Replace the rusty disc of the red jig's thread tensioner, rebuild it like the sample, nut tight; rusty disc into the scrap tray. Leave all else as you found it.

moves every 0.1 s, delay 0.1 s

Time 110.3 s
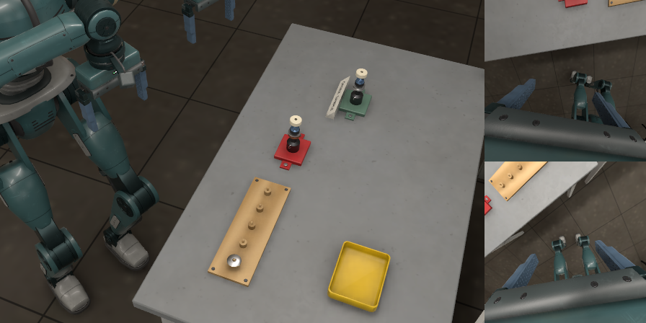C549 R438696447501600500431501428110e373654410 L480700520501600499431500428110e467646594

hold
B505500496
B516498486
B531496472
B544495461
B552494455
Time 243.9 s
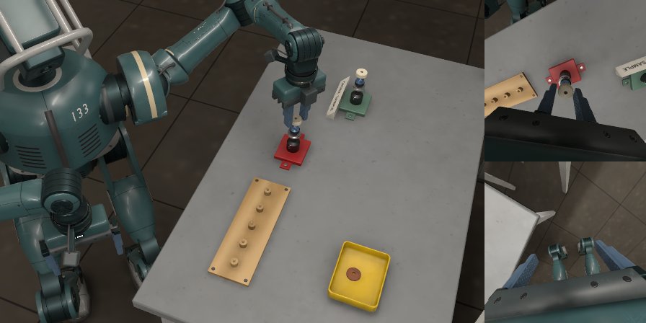C549 R424742392501600500408501461110e350700384 L528736481500600500584500554033e499702546

L500500500500459500500
L500499501500451499500
L500500501500450499500e489481500
L500500500500450500500
L500500500500450500500e489480497
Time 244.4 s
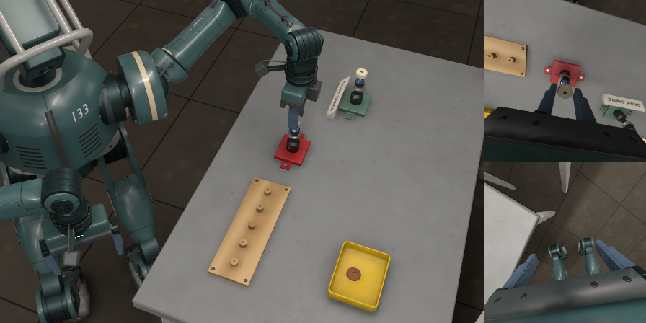C549 R424742392501600500408501461110e350700384 L528735481500600500528500596033e495695546

L500500500500449499500
L500500500500449499500e487479495
L500500500500449500500
L500500500500449500500e493489496
L500500500500450499500e499499500
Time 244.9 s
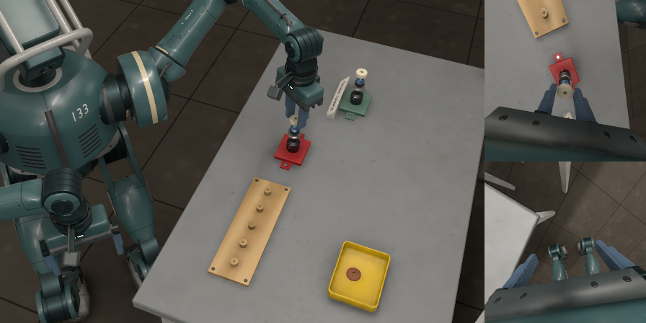C549 R424742392501600500408501461110e350700384 L528735481500600500436500577033e488684544

L500500501500449499500e499498500
L500500500500449500500e499499500
L500500500500449500500e501502500
L500500500500450500500e501502501
L500500500500450499500e500500501
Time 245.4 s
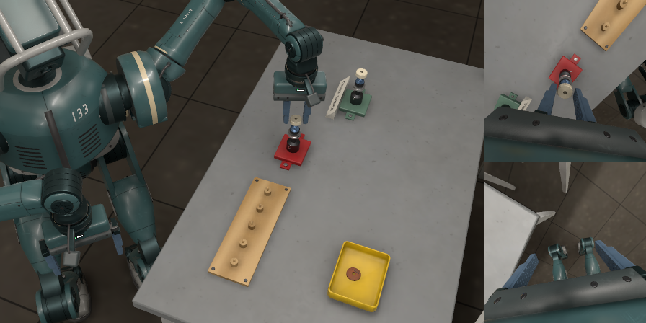C549 R424742392501600500408501461110e350700384 L528735481500600500400500490033e488683544

L500500500500449499500e500500500
L500500500500449500500e500500500
L500500500500449500500e500500500
L500500500500449500500e500500500
L500500500500449500500e500499500
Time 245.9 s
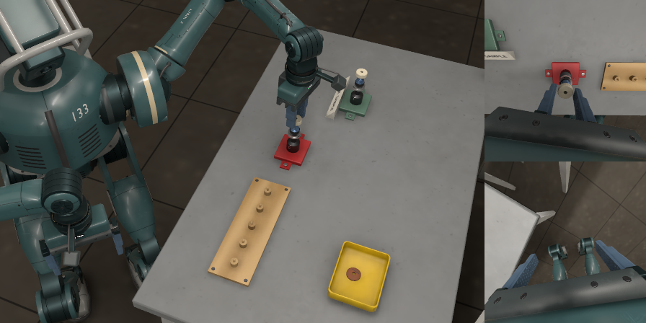C549 R424742392501600500408501461110e350700384 L529735481500600500452500412033e488683544

L500500500500449499500e500500500
L500500500501449499500e502503501
L500500500500450500500e500500500
L500500500500450500500e498498500
L500500500500449499500e501502501
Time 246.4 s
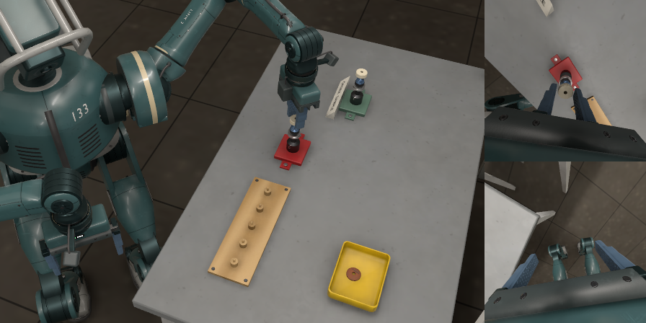C549 R424742392501600500408501461110e350700384 L529735481500600500545500411033e488683544

L500500500500449499500e499500500
L500500500500449499500e498497499
L500500500500449500500
L500500500500453500500
L500500500500471499500
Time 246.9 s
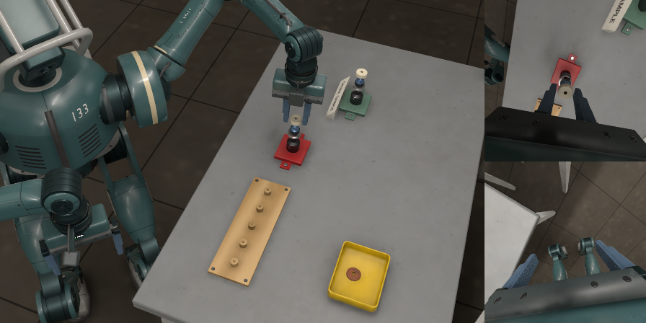C549 R424742392501600500408501461110e350700384 L528735481500600500599500488033e487681543

hold
L500500500500499500500
L500500500500500500467
hold
hold
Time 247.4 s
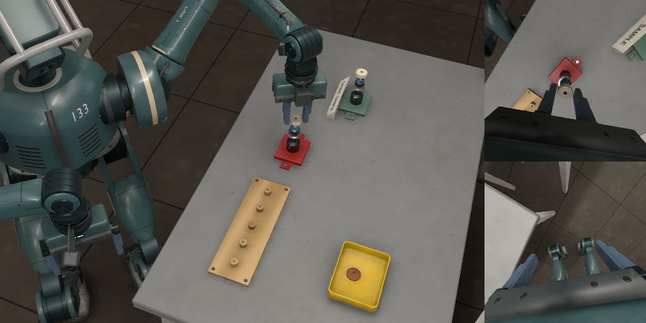C549 R424742392501600500408501461110e350700384 L529735481501600500599500514032e485678542

hold
L500500500500504501500
L500500500500523501500
L500500500500544500500
L500500500500553501500
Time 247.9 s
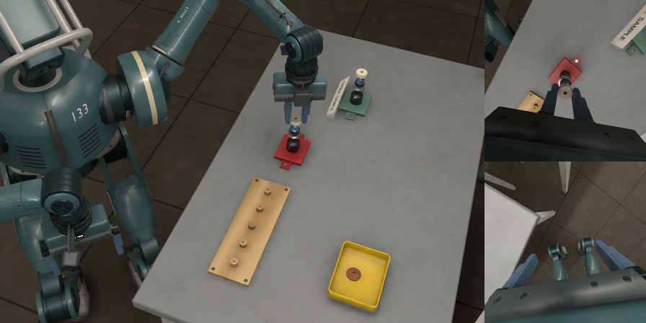C549 R424742392501600500408501461110e350700384 L529735481500600500600500499027e486680542

L499500500500554501500
L499500500500554501500
L499500500500555501500
L499500500500554501500
L499500500501554502500e510516500
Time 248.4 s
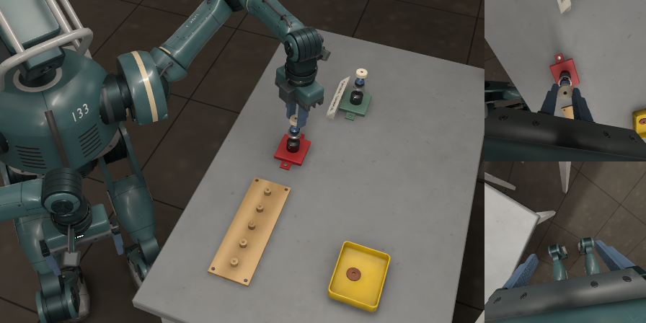C549 R424742392501600500408501461110e350700384 L529736481501600499550499414027e493693546

L499500500501555502500e505506499
L499500500501555501500e500499499
L499500500500554501500e500500500
L499500500500555501500e499498500
L499500500500555501500
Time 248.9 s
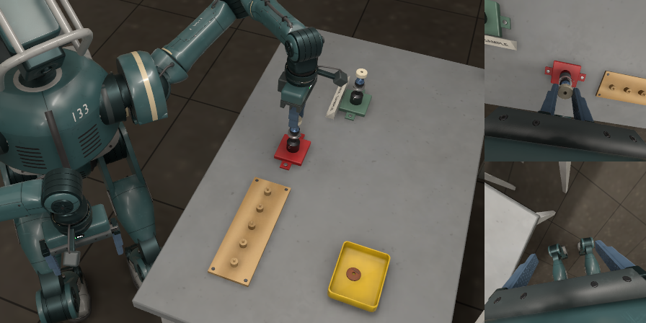C549 R424742392501600500408501461110e350700384 L529736481500600499451500413027e496697547

L499500500500554501500e501502500
L499500500500554501500e499499500
L499500501500554501500e500499499
L499500501501555501500e500498499
L500500501501555501500e501500499
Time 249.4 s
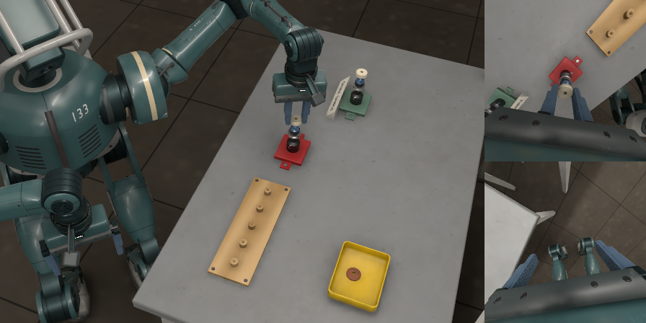C549 R424742392501600500408501461110e350700384 L529736481501600499400501498027e496697547

L500500501500554501500e500499499
L500500501500555501500e500499499
L500500500501555501500e501499499
L500500500501554501500e503503499
L500500500501554501500e502502499
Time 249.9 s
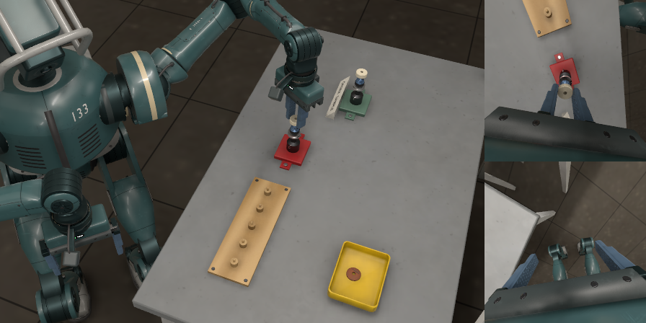C549 R424742392501600500408501461110e350700384 L528736481501600499449501586027e496697547

L500500500501554501500e500498499
L500500500500555500500e501501499
L500500500500551500500
L500500500500531500500
L500500500500511500500
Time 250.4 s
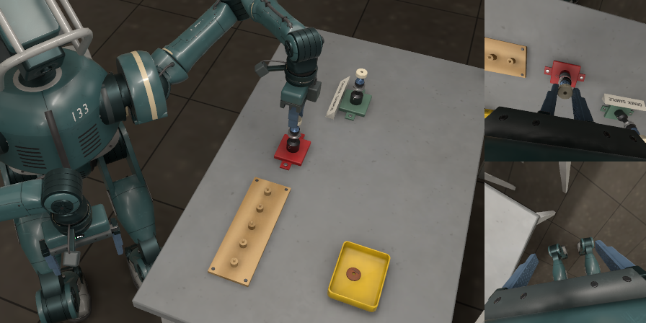C549 R424742392501600500408501461110e350700384 L528736481500600499547500589027e497699547

hold
hold
L500500499500523500500e503504499
L500500499500542501500
L500500499500531501500
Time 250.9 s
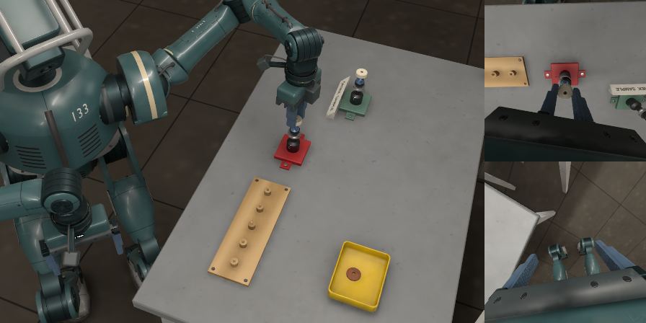C549 R424742392501600500408501461110e350700384 L528736481500600499566500575027e498701547

hold
hold
L500500499500500500500
hold
L500500499500500500510
L500500499500500500506
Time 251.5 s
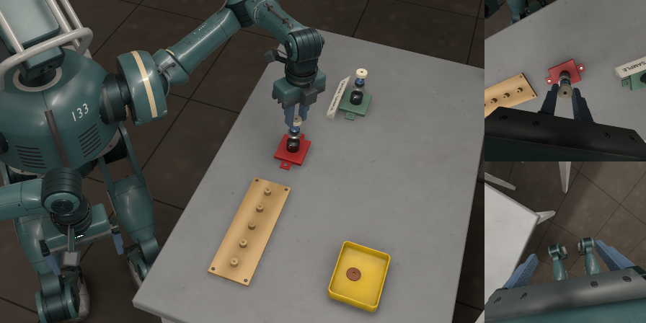C549 R424742392501600500408501461110e350700384 L528736481500600500584500554027e500703546

hold
L500500501500499500500
L500500500500495500500
L500500500500477500500
L500500500500457500500
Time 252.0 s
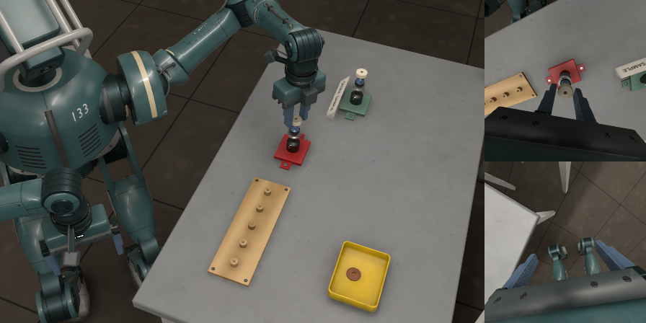C549 R424742392501600500408501461110e350700384 L528736481500600500582500557033e500703546

L500500500500448499500e489482502
L500500501500446499500
L500499501500446499500
L500500500500445500500e488479498
L500500500500445500500
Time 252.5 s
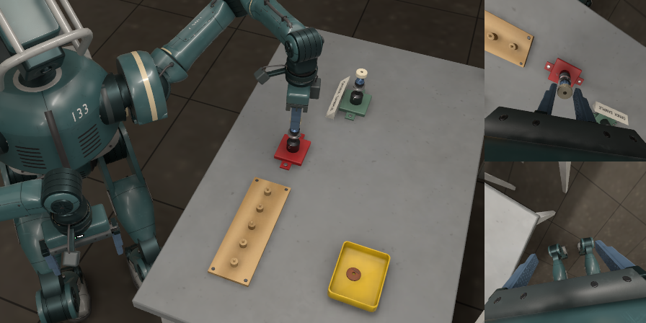C549 R424742392501600500408501461110e350700384 L528736481500600500503500600033e495695546

L500500500500446499500
L500500500500446499500e486477494
L500500500500445500500e489482495
L500500500500445500500e495493497
L500500501500446499500e499499500
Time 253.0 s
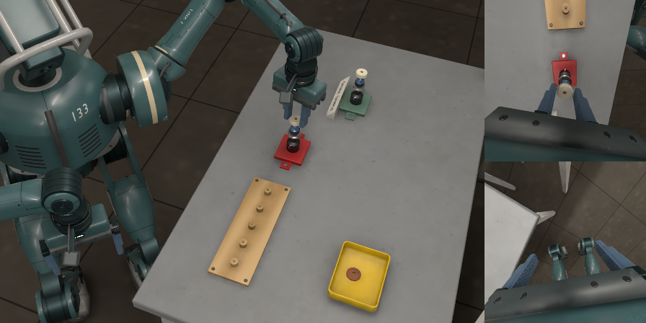C549 R424742392501600500408501461110e350700384 L528736481500600500415500552033e488683544

L500500500500446499500e501502501
L500500500500446500500e502503501
L500500500500446500500e501501500
L500500500500445500500e500499500
L500500500500446499500e501501500
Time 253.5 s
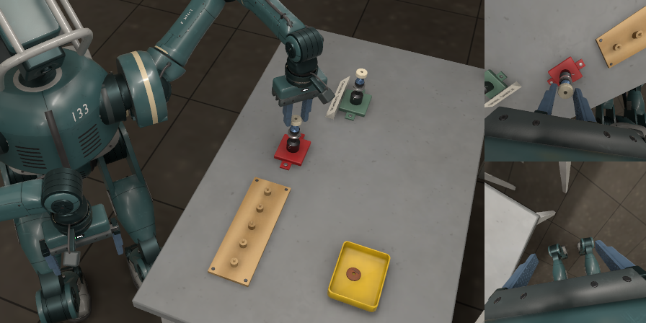C549 R424742392501600500408501461110e350700384 L529736481500600500412500453033e488683544

L500500500501446499500e501503501
L500500500500446500500e499498499
L500500500500445500500e498497499
L500500500500445499500e500500500
L500500500500446499500e499500501
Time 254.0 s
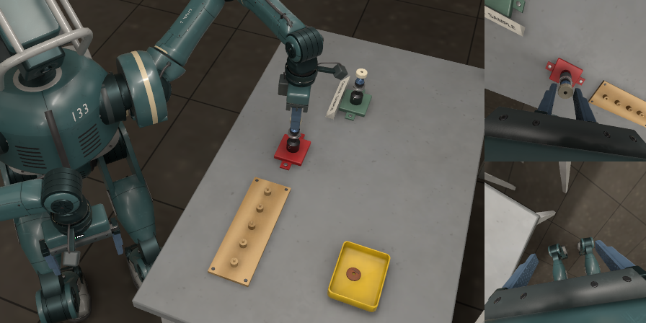C549 R424742392501600500408501461110e350700384 L529736481500600500496500400033e488683544

L500500500500446500500e499499500
L500500500500446500500e501502501
L500500500500445499500e502503502
L500500500500445499500e498498500
L500500500500445500500e498497499
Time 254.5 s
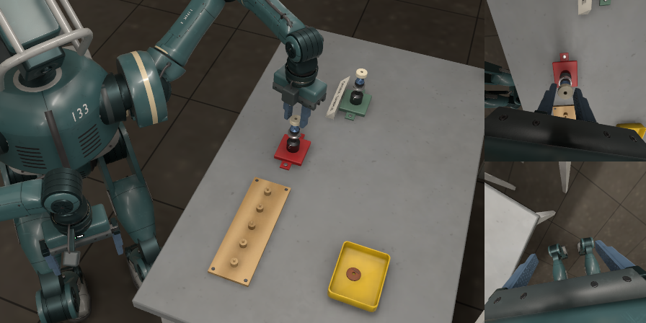C549 R424742392501600500408501461110e350700384 L529736481500600500584500446033e488683544

L500500500500449500500
L500500500500469500500e496493497
hold
L500500500500499500500
L500500500500500499467
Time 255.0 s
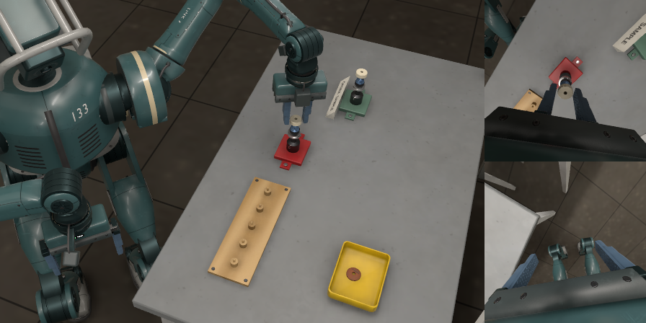C549 R424742392501600500408501461110e350700384 L528736481500600500599500513033e487681543

hold
hold
hold
L500500500500504501500
L500500500500523501500
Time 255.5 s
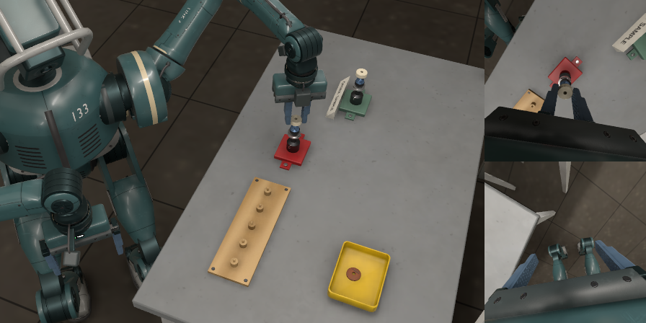C549 R424742392501600500408501461110e350700384 L529736481501600500599499513026e486681543

L500500500500544500500
L499500500500553501500
L499500500500554501500
L499500500500555501500
L499500500500555501500
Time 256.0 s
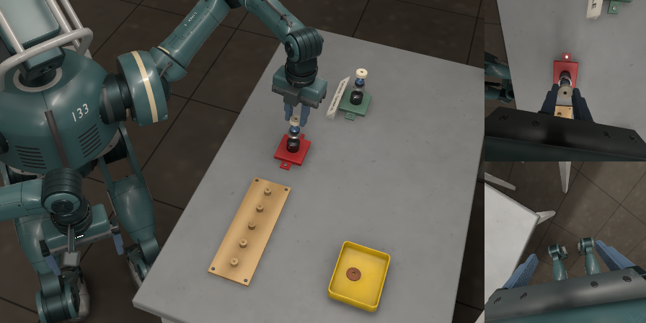C549 R424742392501600500408501461110e350700384 L529736481501600500581499441026e492690546

L499500500500555501500
L499500500501554501500e505507499
L499500500501554501500e502501498
L499500500501554501500e500499499
L499500500501555501500e499497499
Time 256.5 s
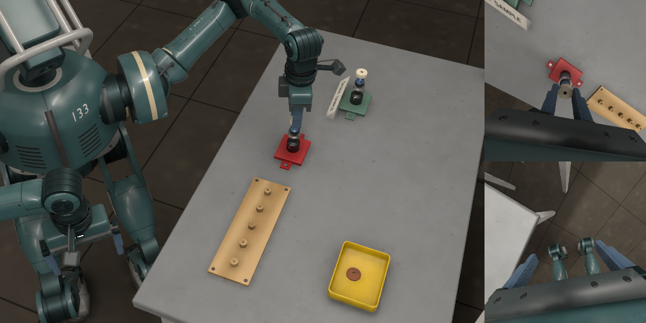C549 R424742392501600500408501461110e350700384 L529736481501600499489499401026e496697547

L499500500501554501500e501500499
L499500500501554501500e500498499
L499500500500555501500e500499500
L499500501500555501500e499499500
L499500501500554501500e501502500
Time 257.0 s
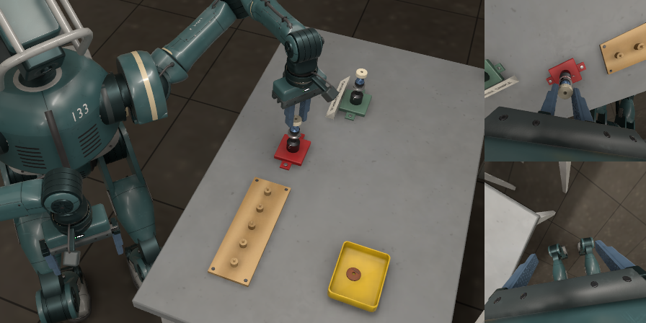C549 R424742392501600500408501461110e350700384 L529736481501600500409500460026e496697547

L499500501500554501500e501502500
L500500501501555501500e500499499
L500500500501555501500e501500499
L500500501501555501500e500498499
L500500501501554501500e500499499
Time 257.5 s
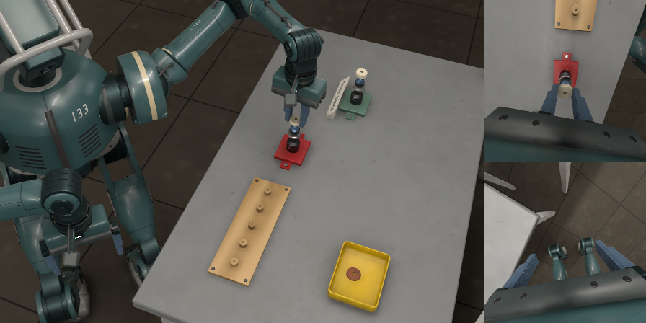C549 R424742392501600500408501461110e350700384 L528736481501600499419501559026e496697547

L500500500501554501500e500499499
L500500500501554501500e502502499
L500500500500554501500e501501500
L500500500500554501500e500498499
L500500500500555500500e501501500
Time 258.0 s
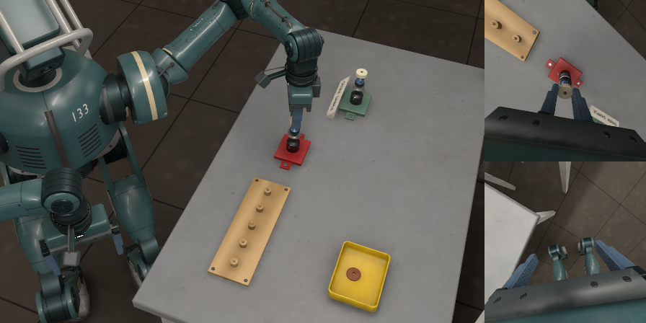C549 R424742392501600500408501461110e350700384 L528736481500600499509501600026e496698547

L500500500500555500500
L500500500500551500500
L500500499500531500500
hold
hold
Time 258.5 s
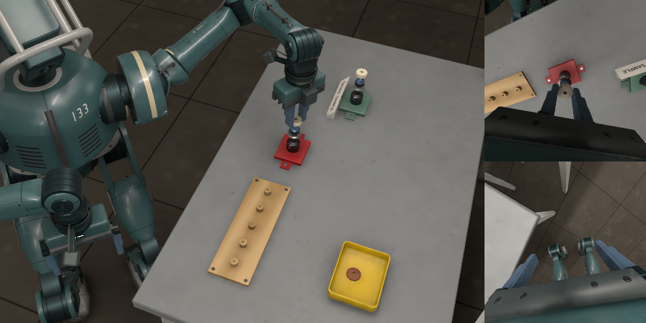C549 R424742392501600500408501461110e350700384 L528736481500600500584500555026e499702547

L500500499500500500500
L500500499500500500510
L500500499500500500507
L500500500
hold
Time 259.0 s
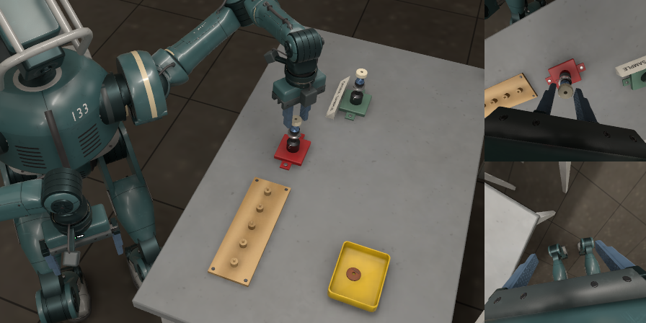C549 R424742392501600500408501461110e350700384 L528736481500600500585500553036e499702546

L500500500500496500500e497495500
L500500500500477500500e494489501
L500500500500456500500
L500500500500447500500
L500500501500446499500e488480499
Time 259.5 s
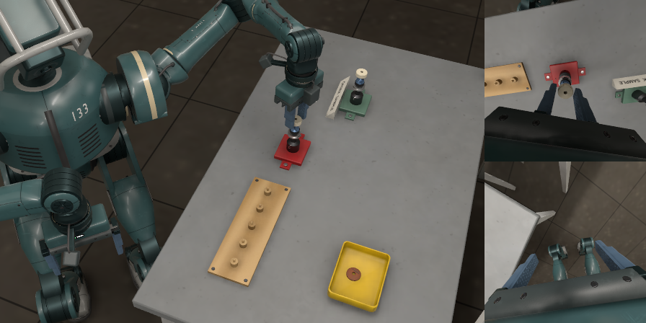C549 R424742392501600500408501461110e350700384 L528736481500600500561500579033e497698546

L500500501500446499500
L500500500500446499500e487479497
L500500500500446500500
L499500500500446500500e487478494
L500500500500445499500e490484495
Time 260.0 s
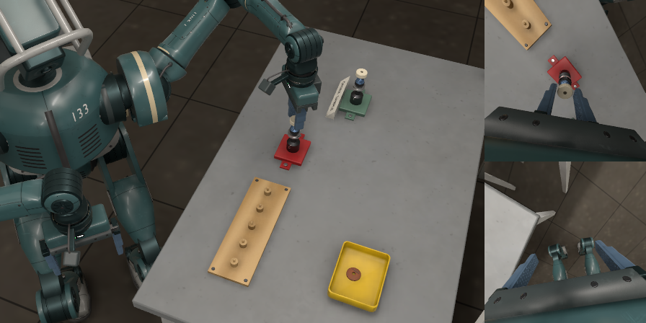C549 R424742392501600500408501461110e350700384 L528736481500600500463500593033e491687545

L500500501500445499500e495493498
L500500501500446500500e499498500
L500500500500445500500e501501500
L500500499500445500500e502503500
L500500500500446499500e501501500
